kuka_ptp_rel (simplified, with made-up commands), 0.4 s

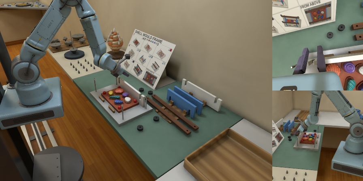R joints -7 36 -16 133 132 48 9, 564 -2 116, 71 20 -67, 25 -97 -1, 24. Torso joints 510. Base. Camera 265 -961 657, 29 78 -55, 94 -35 0

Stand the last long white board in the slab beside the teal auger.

PTP_REL {A1 10.03, A2 6.47, A3 6.83, A4 -21.09, A5 -11.99, A6 -12.94, A7 17.41}
SET_torso({t1 -1.0})
